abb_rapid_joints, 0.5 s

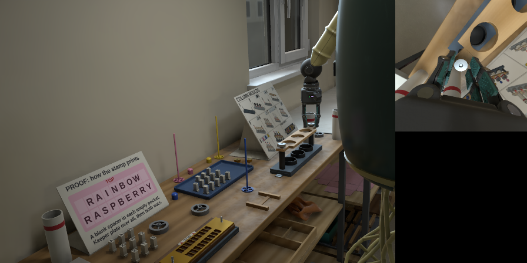R joints 1 115 123 107 107 33 73, 355 -801 125, 1 -2 -100, 98 21 0, 34. Torso joints 801. Camera 140 784 558, 42 -87 -27, -91 -41 -8
MoveAbsJ [1.3,115.2,123.5,107.1,106.6,32.8,73.3], vmax, fine, tool0;
g_MoveTo 33.9;
Set_torso [801.1];

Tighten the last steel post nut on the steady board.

MoveAbsJ [1.0,115.5,123.6,107.6,106.4,32.4,77.0], vmax, fine, tool0;
g_MoveTo 11.9;
